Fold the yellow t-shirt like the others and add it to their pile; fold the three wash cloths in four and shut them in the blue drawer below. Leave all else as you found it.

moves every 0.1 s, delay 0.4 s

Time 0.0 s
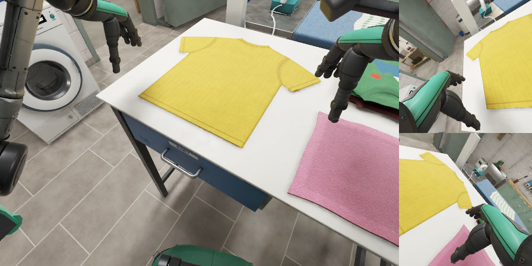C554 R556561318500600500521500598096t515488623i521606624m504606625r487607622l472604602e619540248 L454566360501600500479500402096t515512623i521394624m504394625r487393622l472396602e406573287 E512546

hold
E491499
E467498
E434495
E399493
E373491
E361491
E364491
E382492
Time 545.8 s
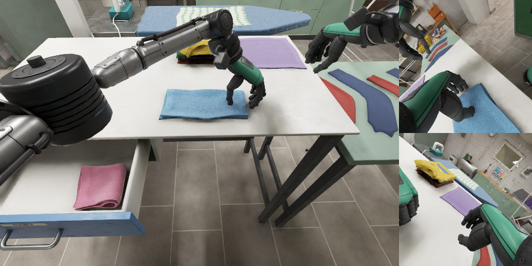C550 R578569371489598519482480596022t515528624i521565626m504565626r488567622l472569609e620542261 L531594357493600501400493506047t515484624i521423625m504422625r487422621l472420610e455543300 E500542

Lt502479496i500510498m500504499r500504500l500504500
Lm500505499r500503500l500503500
L499502500t502482495i500509498m500506499r500504500l500504500
Lt501488497i500507499m500506499r500504500l500505500
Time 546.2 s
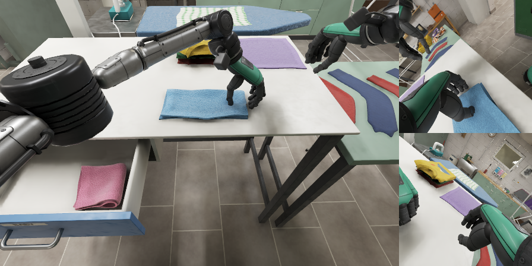C550 R578569371489598519482480596022t515528624i521565626m504565626r488567622l472569609e620542262 L531594357493600501400493506041t515481624i521425625m504424625r488426622l472424610e455543300 E500542

L499501499t500493499i500505500m500504500r500504500
L498501499t500495499i500505500m500504500r500504500l500504500
L497501500t500496500r500504500l500504500
Lt501495499i500506499m500504500r500504500l500504500
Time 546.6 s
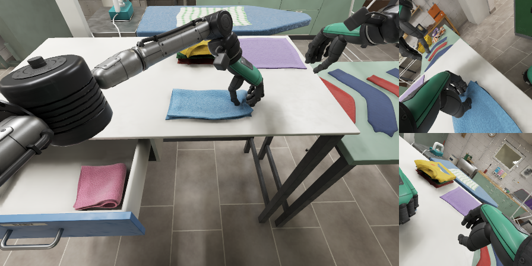C550 R578569371489598519482480596022t515528624i521565626m504565626r488567622l472569609e620542261 L530594357493600501400493506015t516462620i521435623m504430624r488430622l473428610e455543300 E500542

L497501500t501495499m500504500r500504500l500503500
L496501500t501492497i499508498m500505499r500504500l500503500
L496501500t502489496i499510497m500505499
L496501500t502485494i499512497m500506499r500502500l500502500
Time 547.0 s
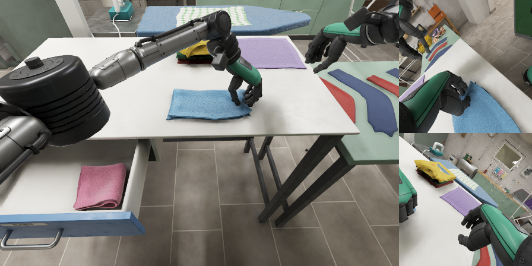C550 R578569371489598519482480596022t515528624i521565626m504565626r488567622l472569609e620542262 L530594357493600501400493506009t516459620i521437624m504434624r488435622l473433610e454543300 E500542

L496502500t504477488i499516494m501508497r500502500
L496502500t504476488i499518494m501509497r500502500l500502500
L496502500t504475487i500518493m501509497r500503500l500502500
L495501501i500519493l500502500
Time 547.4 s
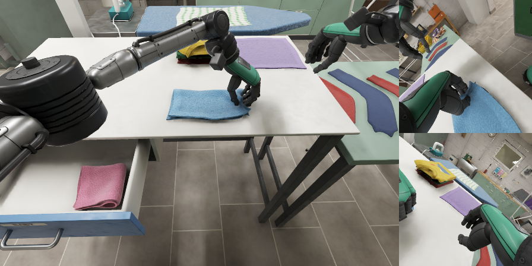C550 R578569371489598519482480596022t515528624i521565626m504565626r488567622l472569609e620542261 L529594357493600501400493506006t515458621i521438624m504437624r488439622l473437610e452543300 E500542

Lt504474486i499520493m500510497r500503500l500502500
L498502500
Li499520492m500510496r500502499l500502500
Lt504472485i500521492m501510496r500503499l500502500
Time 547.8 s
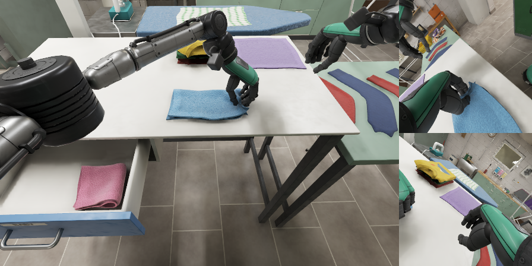C550 R578569371489598519482480596022t515528624i521565626m504565626r488567622l472569609e620542262 L528594357493600501400493506004t516457621i521438625m504438624r487441622l473439610e451543300 E500542

hold
Lt504472485m501511496
Lm500511496l500501500
Li497521491
Lt503471484r500502500
Li499522491m500511495l500501500
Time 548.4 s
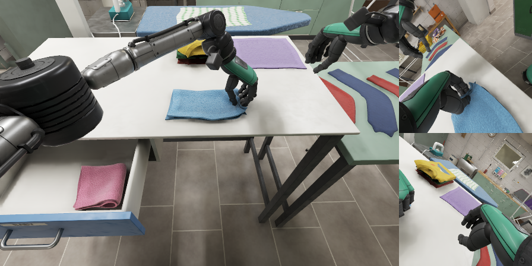C550 R578569371489598519482480596022t515528624i521565626m504565626r488567622l472569609e620542261 L527594357493600501400493506003t516457621i522439625m505439625r487444622l473442610e451543300 E500542

hold
hold
Lt504471484
hold
hold
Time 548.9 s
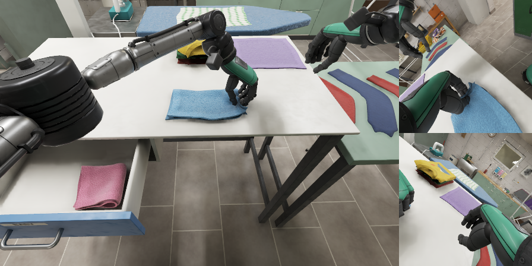C550 R578569371489598519482480596022t515528624i521565626m504565626r488567622l472569609e620542262 L527594357493600501400493506003t515457621i520439625m504440625r487444622l473443610e451543300 E500542

L498499500500500499500
L498496500500500498500
L497492500499500496500m501512495
L496487500499500494500
L495484500500500493500r500502499l500501500
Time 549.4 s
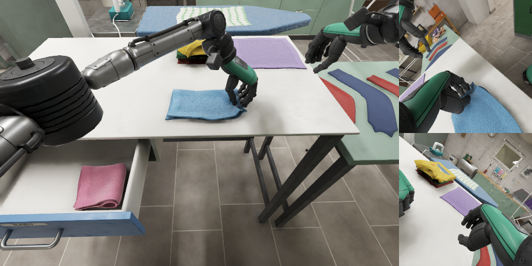C550 R578569371489598519482480596022t515528624i521565626m504565626r488567622l472569609e620542262 L527593357494600501400494506002t516457621i526440625m503439625r487444622l473444610e450543300 E500542

L494483500500500492500
L492482501499500491500e481499499
L489482501499499491500
L488484501500499492500
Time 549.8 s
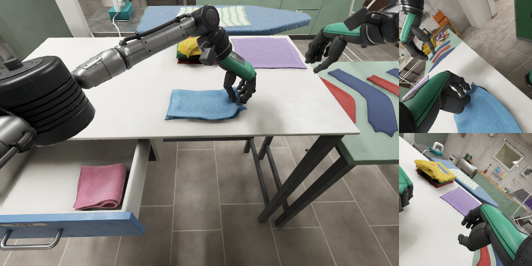C550 R578569371489598519482480596022t515528624i521565626m504565626r488567622l472569609e620542261 L526589357501600500400501506002t516457621i526440625m504439625r487445622l473444610e446544300 E500542

L489487500500499493500
L493493500499499495500
L498497500
hold
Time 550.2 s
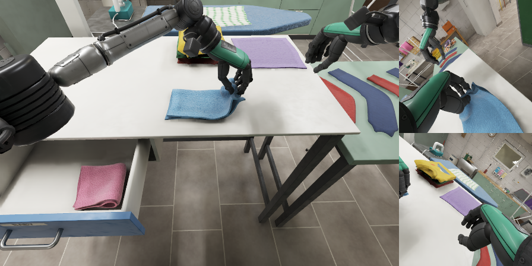C550 R578569371489598519482480596022t515528624i521565626m504565626r488567622l472569609e620542261 L523582358512599500401512505002t516457621i526440625m504439626r487445622l473445610e440543300 E500542

hold
hold
hold
L496498500500500499500
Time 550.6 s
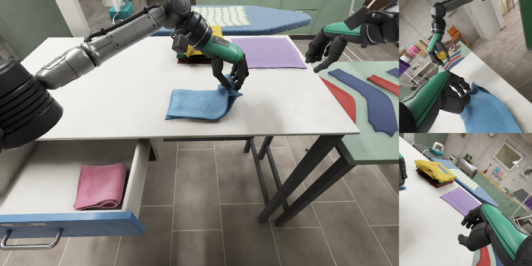C550 R578569371489598519482480596022t515528624i521565626m504565626r488567622l472569609e620542261 L521580358518598499402518504002t516456621i526440625m504439626r487445622l473445610e435545299 E500542

L492496500500500497500
L487495500500499494500
L484494501500499492500
L481495501500499491500
L480496501500499491500
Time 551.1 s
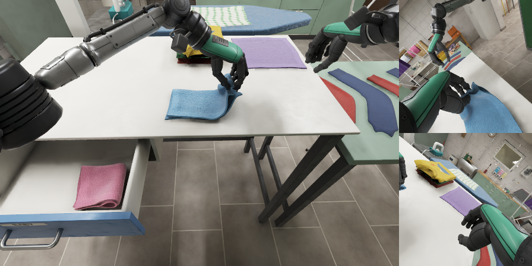C550 R578569371489598519482480596022t515528624i521565626m504565626r488567622l472569609e620542261 L520579358518598499402518504002t516456621i526440625m504439626r487445622l473445610e434545299 E500542

L481499500500499491500
L482500500499499490500
L481501501499499490500e483511491
L480502501500499490500
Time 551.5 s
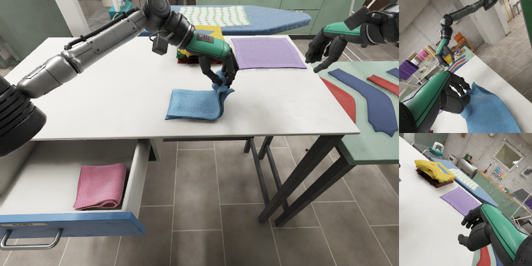C550 R578569371489598519482480596022t515528624i521565626m504565626r488567622l472569609e620542261 L514577358529596499404529503002t516456621i526440625m504439626r487445622l473445610e427548297 E500542

L481502500500500490500
L482502500500500490500i494522491
L484504500500500491500
L484506500500500493500t504472484
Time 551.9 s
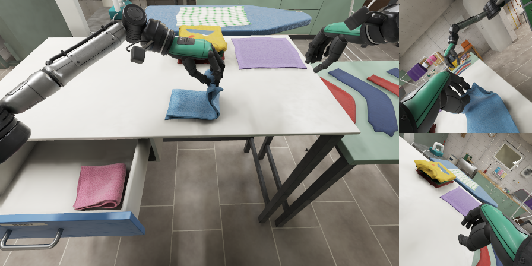C550 R578569371489598519482480596022t515528624i521565626m504565626r488567622l472569609e620542261 L506577358544590500410544501002t516456621i526440626m504439626r487445622l473445610e418554293 E500542

L484509500499500493500i490518492m501514494r500502500l500501500
L484510500499500493500
L484512500500500493500t506472485i493519492
L485512500500500494500i499522491
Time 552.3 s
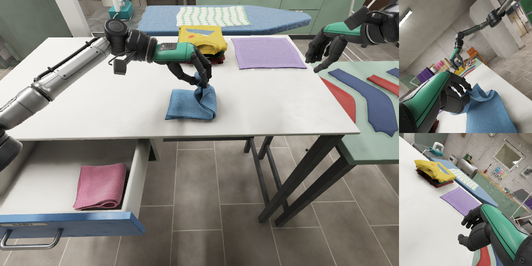C550 R578569371489598519482480596022t515528624i521565626m504565626r488567622l472569609e620542261 L500578359554584500416554501000t515455621i530444625m504438626r487446621l473445610e415558290 E500542

L487512500500500495500
L489510500500500496500t509471484i498522490m501516493
L492507500500500497500l499501500
L495506500500500498500m501516493r501503499
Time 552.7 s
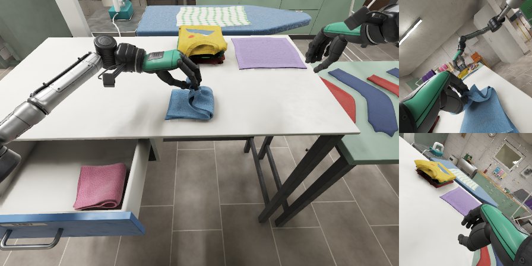C550 R578569371489598519482480596022t515528624i521565626m504565626r488567622l472569609e620542261 L494582359562578499422562501001t511455621i521441626m503437627r487446622l473446610e412563287 E500542

Li491514493
Lm502517493
Li493516493
Li499518492r502508497
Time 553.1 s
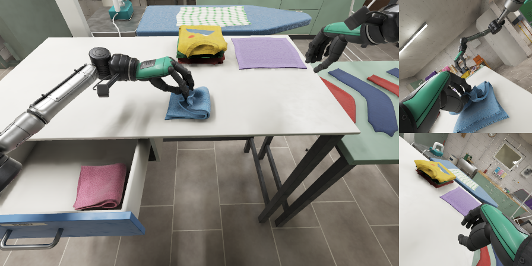C550 R578569371489598519482480596022t515528624i521565626m504565626r488567622l472569609e620542261 L490586359567575499425567501000t512454621i528448624m503437627r487446622l472446610e412567284 E500542

Li500519491m501518492l500501500
Lt514471484
hold
hold
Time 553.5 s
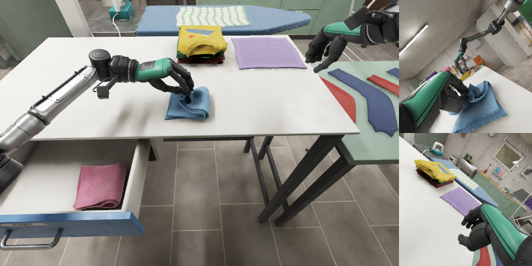C550 R578569371489598519482480596022t515528624i521565626m504565626r488567622l472569609e620542261 L490587359567574499426567501000t506454620i519446625m504436628r486444623l472446610e412567284 E500542

Li496517492
Lt511471484
L499500499t510479491i497512495m501514494r501504497l500498500
L499500499500500502500t508496499i499503498m501509496r501499498l500495500e496496500
L498500498500499504500t508511503i500493500m501502497r501493499l500490500e493494499
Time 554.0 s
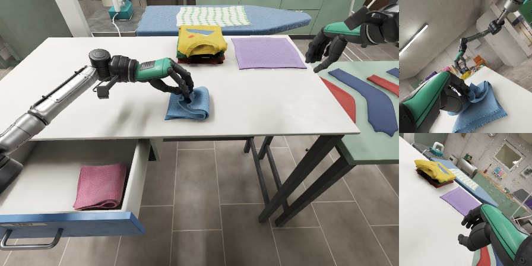C550 R578569371489598519482480596022t515528624i521565626m504565626r488567622l472569609e620542261 L490586359567575499425567501000t509454621i524447624m503438627r487446623l472447610e412567284 E500542

L497500498500499505500i499495501m501505498r500496500l500494500
L496501498500499506500t509515503i499490501m501500498r500491500l500494500
L496502497500499506500t505513502i499490501m501497499l500494500
L496501497500499506500t501507501i500494500
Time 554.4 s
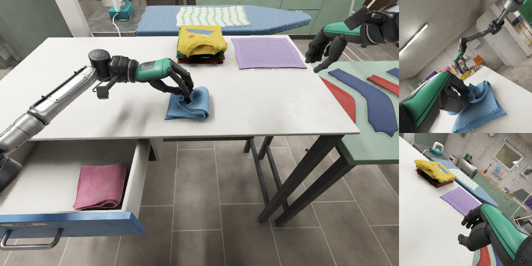C550 R578569371489598519482480596022t515528624i521565626m504565626r488567622l472569609e620542261 L489587359566575499425566501000t507455621i522447625m503437628r487445622l472445610e411566284 E500542

L495501498500500507500t498500500i500499500m500498500r500499500
L494501498500500507500t498498499m500498500r500499500l500498500
L492502497500500507500
L491502497500500508500
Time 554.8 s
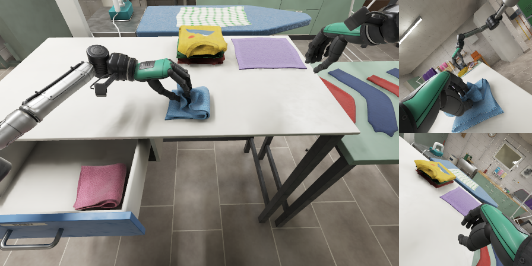C550 R578569371489598519482480596022t515528624i521565626m504565626r488567622l472569609e620542261 L488587358560580500420560500019t517471625i521436626m504438625r488436621l472436610e409564284 E500542

L491502497500500508500
L491501497500500506500
L490501497500500505500
L489500498500500504500
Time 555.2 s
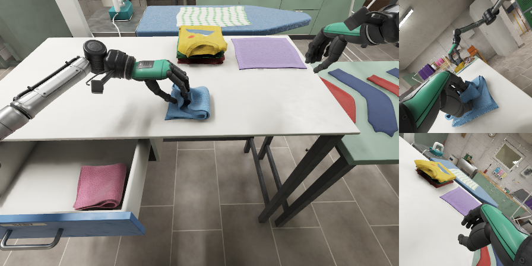C550 R578569371489598519482480596022t515528624i521565626m504565626r488567622l472569609e620542261 L485589357552586500414552499022t516472624i521435626m504435625r488434621l472432610e406562283 E500542

L489500498500500504500
L488500498
L488500498500500502500
L488500499499500502500
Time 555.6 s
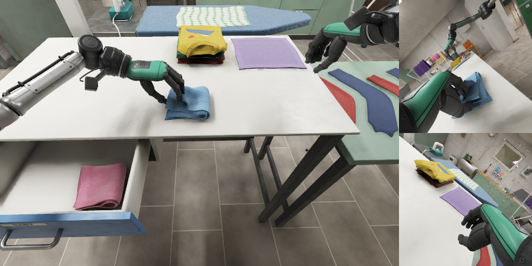C550 R578569371489598519482480596022t515528624i521565626m504565626r488567622l472569609e620542261 L481589356543590501410543499022t516472624i521435626m504435625r488434621l472432610e404560283 E500542

L489499500499500503500t499502500i500497499m500498500r500498500l500498500
L490496501500500503500i500497499e496492501
L491494501500501503500t500503500i500497500m500497500r500497500l500497500
L492491502500500504500t500503500i500497500m500497500r500497500l500497500
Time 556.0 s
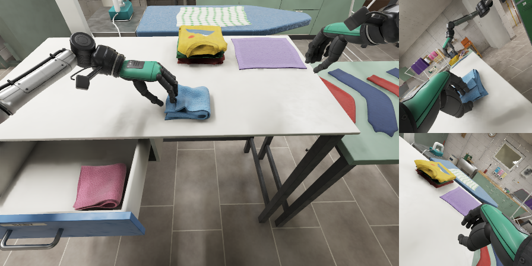C550 R578569371489598519482480596022t515528624i521565626m504565626r488567622l472569609e620542261 L475590355539592501408539499022t516472624i521435626m504435625r488434621l472432610e401559281 E500542

L494489503500500504500t500504500i500497500m500497500r500497500l500497500
L495489503500500503500i500497500m500497500r500497500l500497500
L497492502500500502500
L498496501
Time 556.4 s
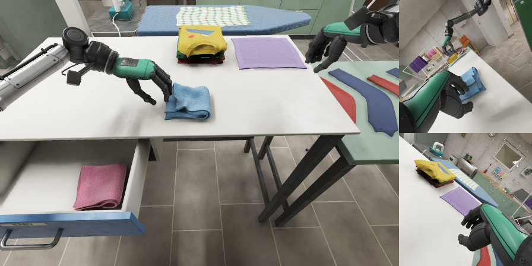C550 R578569371489598519482480596022t515528624i521565626m504565626r488567622l472569609e620542261 L471588355536593500407536499027t515474624i521432625m504432625r488432621l473430610e400556282 E500542

hold
hold
hold
L504498500500500502500t500503500i500497500m500497500r500497500l500497500
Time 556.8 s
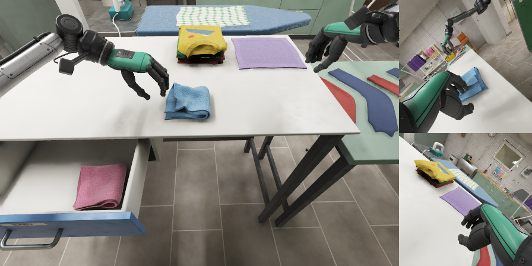C550 R578569371489598519482480596022t515528624i521565626m504565626r488567622l472569609e620542261 L469585356532595500405532499034t515477624i521429625m504429625r487428621l473426610e400553283 E500542

L508497501500500503500
L514495502500500504500t500505500i500495500m500495500r500495500l500495500
L516495502500500504500t500503500i500498500m500498500r500498500l500498500
L517494501500500504500t500506500i500495500m500495500r500495500l500495500
L515496501500500504500t500503500i500498500m500498500r500498500l500498500
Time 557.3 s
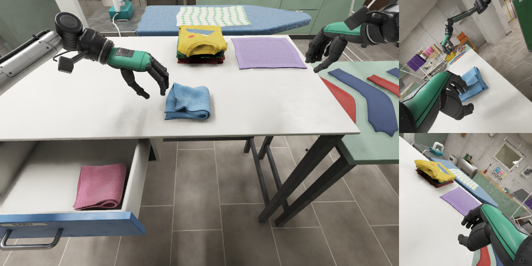C550 R578569371489598519482480596022t515528624i521565626m504565626r488567622l472569609e620541261 L469584357530595500405530499035t515478624i521428625m504428625r487427621l473425610e400553283 E500542

L512499500500500504500t500505500i500495500m500495500r500495500l500495499
L509502500500500503500t501502500i500498500m500498500r500498500l500498499
L507505500500500502500t501504500i500496500m500496500r500496500l500496500
L506508500500500502500t500502500m500498500r500498500l500498500
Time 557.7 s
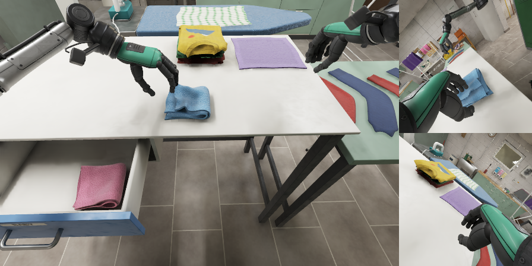C550 R578569371489598519482480596022t515528624i521565626m504565626r488567622l472569609e620541261 L475582357525597500403525499045t515483624i521423625m504423625r487422621l473421610e404551286 E500542

L505510500t500504500i500496500m500496500r500496500
L504511500l500498500
L502513500l500497500e500502499
L500514500l500498500
